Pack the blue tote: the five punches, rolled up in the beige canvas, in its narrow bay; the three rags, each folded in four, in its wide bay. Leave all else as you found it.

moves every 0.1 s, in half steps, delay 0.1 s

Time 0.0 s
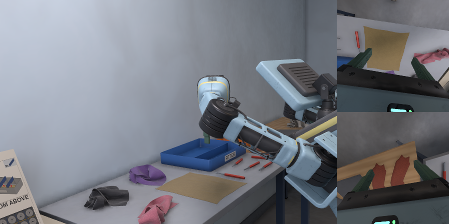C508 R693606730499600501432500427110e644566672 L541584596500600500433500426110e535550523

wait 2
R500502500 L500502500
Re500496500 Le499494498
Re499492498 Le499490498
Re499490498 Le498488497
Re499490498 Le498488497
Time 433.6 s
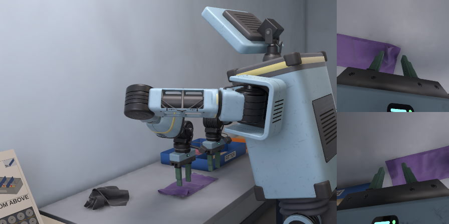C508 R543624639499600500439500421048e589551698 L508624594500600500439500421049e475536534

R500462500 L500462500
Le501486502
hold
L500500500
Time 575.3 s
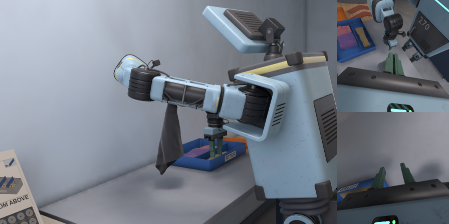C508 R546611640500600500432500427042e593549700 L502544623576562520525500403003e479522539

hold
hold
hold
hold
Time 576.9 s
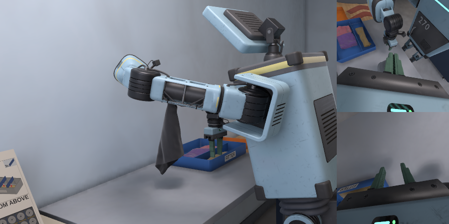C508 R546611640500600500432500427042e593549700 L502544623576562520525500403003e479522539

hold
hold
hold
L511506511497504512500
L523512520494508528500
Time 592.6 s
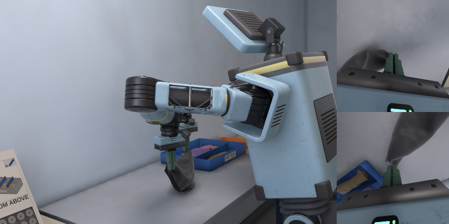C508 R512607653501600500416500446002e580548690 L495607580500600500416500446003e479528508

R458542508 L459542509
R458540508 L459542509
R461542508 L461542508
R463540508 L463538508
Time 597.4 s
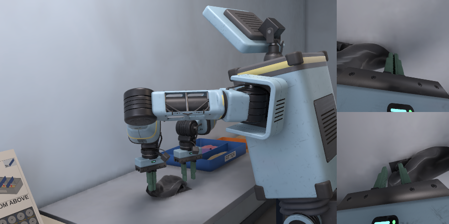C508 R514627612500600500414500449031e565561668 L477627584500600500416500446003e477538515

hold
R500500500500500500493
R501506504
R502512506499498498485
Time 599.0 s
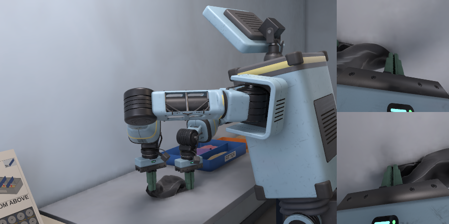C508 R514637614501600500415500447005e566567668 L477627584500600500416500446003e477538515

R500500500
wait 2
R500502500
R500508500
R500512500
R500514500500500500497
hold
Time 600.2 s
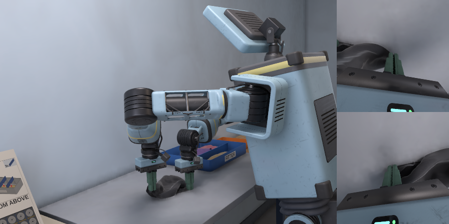C508 R514638614499600500415499447002e566567668 L477627584500600500416500446003e477538515

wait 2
L497498500
L495498497500498500500
L491498495
L489498493
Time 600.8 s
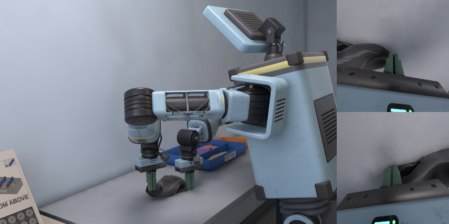C508 R514638614499600500415499447002e566567668 L476627583500600500416500446003e477538515

L489496493
L489496493
L491498495500498500500
L491498495
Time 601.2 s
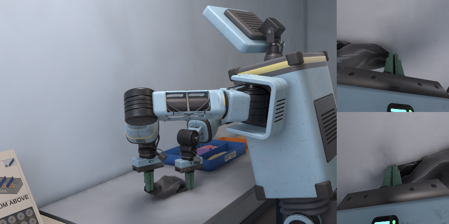C508 R514638614499600500415499447002e566567668 L474626581500600500416500445003e477537513

L491496492
L491496492
L491498495
L491498495500498500500e500492497
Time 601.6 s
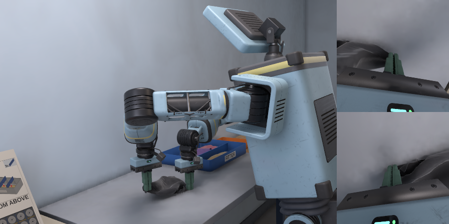C508 R514638614499600500415499447002e566567668 L472625580500600500417500445003e477537511

L489496493
L489496493
L489498493
L491498492500498500500
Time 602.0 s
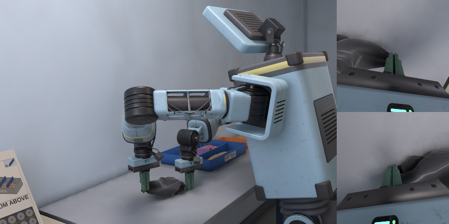C508 R514638614499600500415499447002e566567668 L470625578500600500417500444003e478536510

L491498492
L489498493
L489498493
L489496493
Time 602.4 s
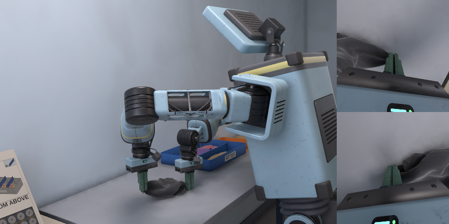C508 R514638614499600500415499447002e566567668 L469624577500600500418500443003e478536508

R502512503500500497500 L489496493498498501500
L487496493
R504512502 L485498491
L502502503
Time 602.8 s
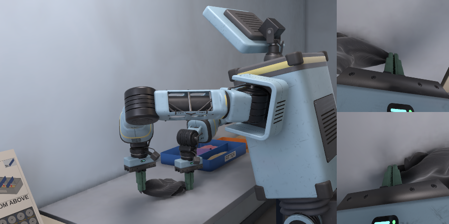C508 R514638614499600499415499447003e566567668 L467623576500600500418500443003e478536507

L508504507500500500500
hold
hold
L500500500
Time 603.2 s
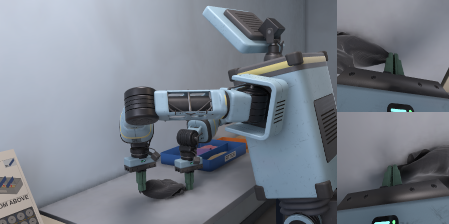C508 R514638614499600500415499447003e566567668 L468624576500600500418500443003e478536508

hold
L500500500
hold
L500506500
L502514499
L502520496
L502522496
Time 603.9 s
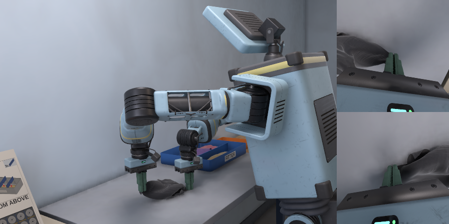C508 R514638614499600500415499447003e566567668 L468625576500600500418500443003e478537508

L502520499
L502520499
L503516498
L502508499
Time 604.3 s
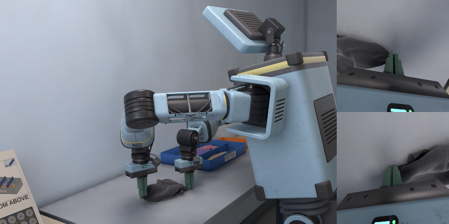C508 R514638614499600500415499447003e566567668 L469630575500600500418500443003e478539508

hold
hold
hold
R504502502
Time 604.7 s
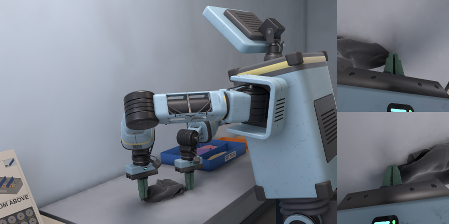C508 R514638614499600500415499447003e566567668 L469631575500600500418500443003e478539508

R508504501500502497512
R505506496
R501506492502500499515
R496506485 L500502500
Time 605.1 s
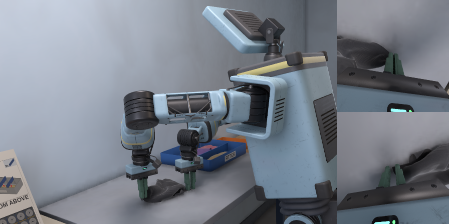C508 R515638614500600500415500448014e566567668 L469631575500600500418500443003e478539508

R492506483499500498510
R492506486499500498500
R493508491
R493508498
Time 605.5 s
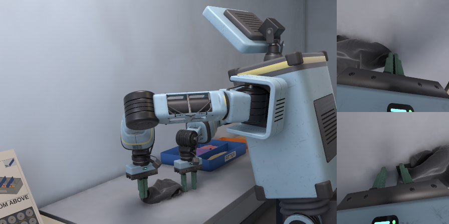C508 R513638611500600500415500448036e565567665 L469631575500600500418500443003e478539508

R492508509
R489508519
R486508524
R487508523
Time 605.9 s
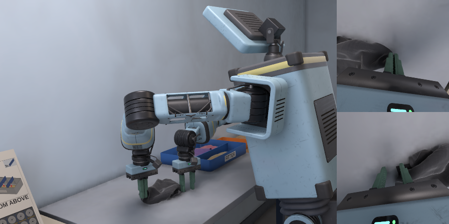C508 R511638612500600500415500447036e564567665 L469631575500600500418500443003e478539508

R492508519
R499508508
R504506499
R510506487
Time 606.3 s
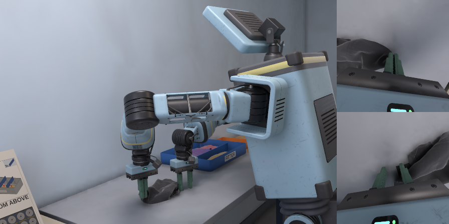C508 R509638615500600499415500448036e565567666 L469631575500600500418500443003e478539508

R514504482
R512504486
hold
hold
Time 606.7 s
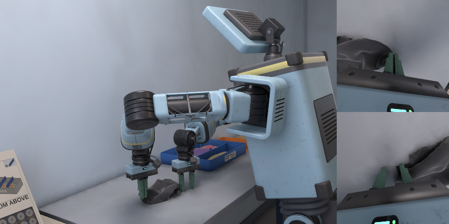C508 R511638612500600500415500448036e564567665 L469631575500600500418500443003e478539508

hold
hold
R504504499
R522504503 L505500503
R543504509 L511500507
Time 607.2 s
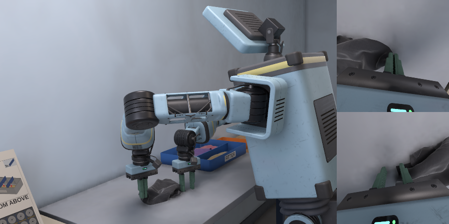C508 R512638612500600500415500448036e564567665 L469631575500600500418500443003e478539508

R548504513 L513500507
R544504514 L513500507
R537504512 L513502507
R532504508 L513502507
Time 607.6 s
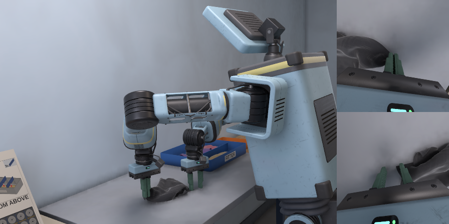C508 R521638614500600500415500448036e568567672 L472631577500600500418500443003e478539510

R522504505 L513500507
R515502503 L511500507
R510494503 L505500503
R504486502
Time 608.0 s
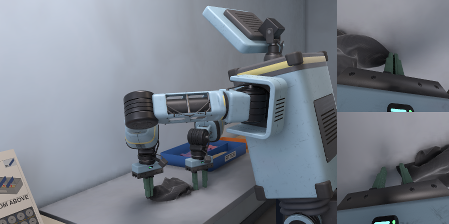C508 R525638615500600500415500448036e571567675 L474631578500600500418500443003e477540511

R500478500 L500500500
R500478500
R496484498
R491492495
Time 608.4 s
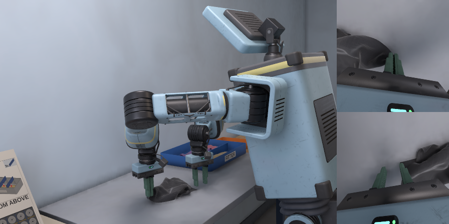C508 R526634615501600500415501448036e570565676 L474631578500600500418500443003e477540511

R484494490
R479496486500498500503
R471498482
R471500482
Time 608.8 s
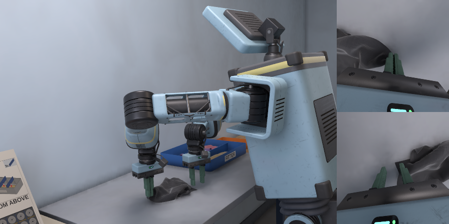C508 R522632613501600500415501447039e568564673 L474631578500600500418500443003e477540511

R483500488
hold
R500500500
hold
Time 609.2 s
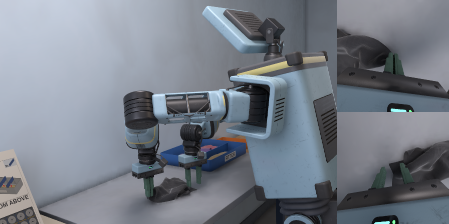C508 R518632611501600500415501447039e566564669 L474631578500600500418500443003e477540511

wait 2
R501508492500498500497
R502516483498496501494
R502520483498496501500
R500516487501496502500
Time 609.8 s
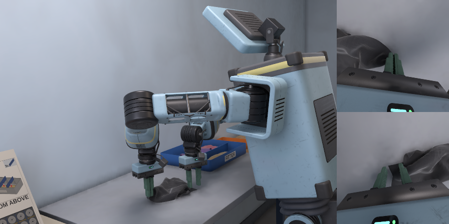C508 R519634609501600500416500446033e566565668 L474631578500600500418500443003e477540511

R501512492501496502500
R501508494500496500500
R498506501
R495504504500498500497
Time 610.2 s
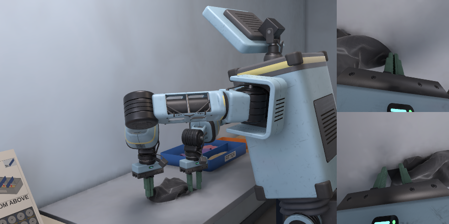C508 R519637607500600500418500443033e565567666 L474631578500600500418500443003e477540511

R493502508
R493502511
R495500509
R498500504
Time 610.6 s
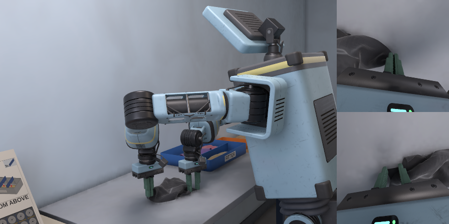C508 R517637609500600500418500442030e565567667 L474631578500600500418500443003e477540511

hold
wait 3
R500502500
R500504500
R500506500
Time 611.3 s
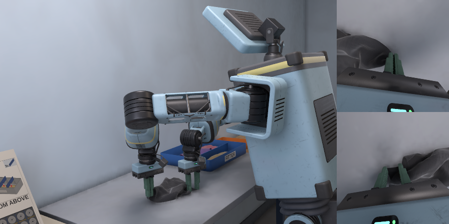C508 R517638609500600500418500443030e565567667 L474631578500600500418500443003e477540511

R500506500
R500508500
hold
R500506500
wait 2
R500506500500500500493
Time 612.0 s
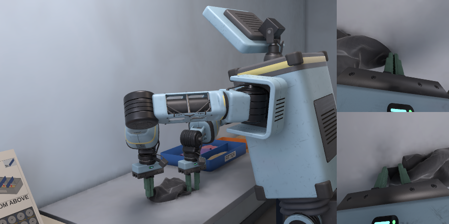C508 R517638609499600500418499443030e565567667 L474631578500600500418500443003e477540511

R498506497
R495506497500500497490
R493506495
R493506495500500500491
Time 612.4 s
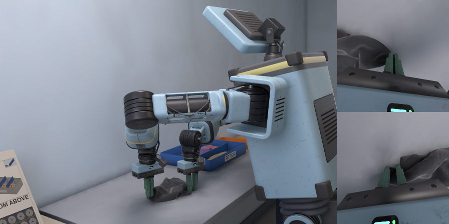C508 R516638608500600500418499443017e565567666 L474631578500600500418500443003e477540511

R495506497500500500500
R496504498502500499495
hold
R499506498
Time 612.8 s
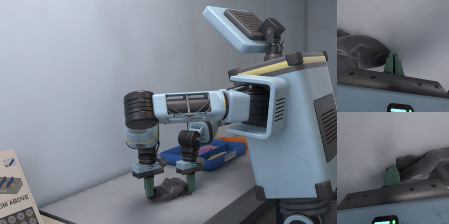C508 R515638608499600500418499443000e564567665 L474631578500600500418500443003e477540511

hold
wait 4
R500504500
hold
R500506500
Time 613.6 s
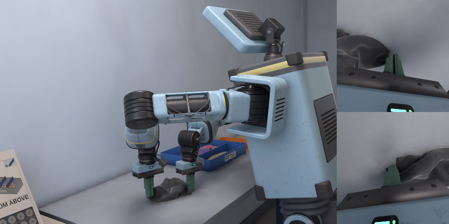C508 R515638607499600500418499443000e564567664 L474631578500600500418500443003e477540511

hold
hold
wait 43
R500486500
R502472499499500498500
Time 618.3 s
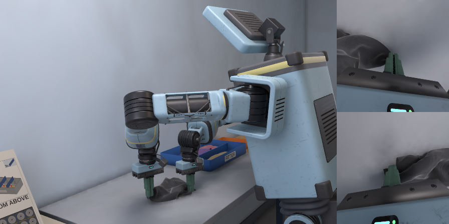C508 R515638607499600500418500443000e564567664 L474631578500600500418500443003e477540511

R500470497499502498500
R502478496499502498513
R499486493500502500500
R494492487500504500520
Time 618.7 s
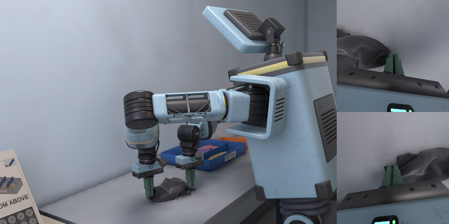C508 R515632607500600499418500443012e563564665 L474631578500600500418500443003e477540511

R489496476500506500500
R484496470500506500512
R480498462500504500500
R479498460500504500500
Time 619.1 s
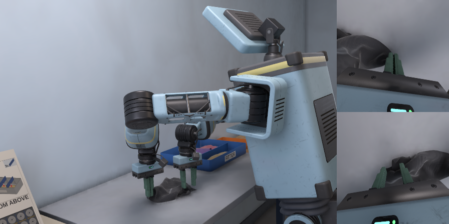C508 R512631601500600500415500447037e561564661 L474631578500600500418500443003e477540511

R485500474
R494500492500502500500
hold
hold
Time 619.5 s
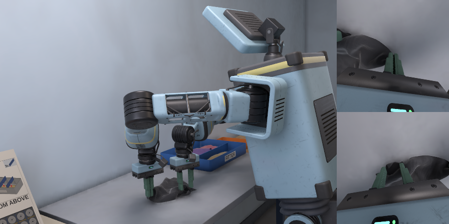C508 R510631597500600500414500448037e559564655 L474631578500600500418500443003e477540511

R497510500 L498500497
R496518498500500500497 L495500497
R496520498 L493500495
R496516501 L495498497
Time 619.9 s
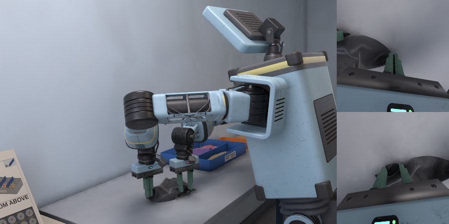C508 R509633597500600500414500448034e559565654 L474631578500600500418500443003e477540511

R497516502 L495498497
R498514501501498502500 L495500497500502500500
R498514501 L496500498
R497512502500500500500 L499500498
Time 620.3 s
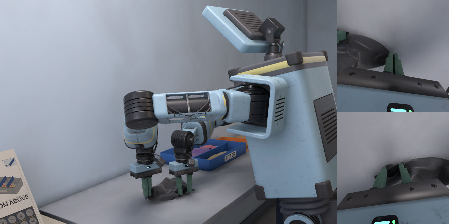C508 R508636597500600500415500448034e559566653 L472630577500600500417500444003e477539510

hold
hold
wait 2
R500502500
R501504502
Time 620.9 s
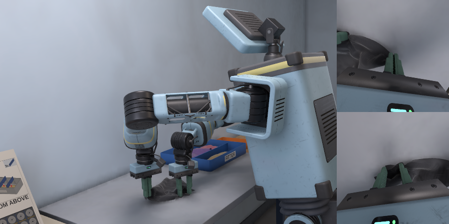C508 R508637597500600500415500448034e559567653 L472630577500600500417500444003e478539510

R501508502
R500508500
hold
hold
hold
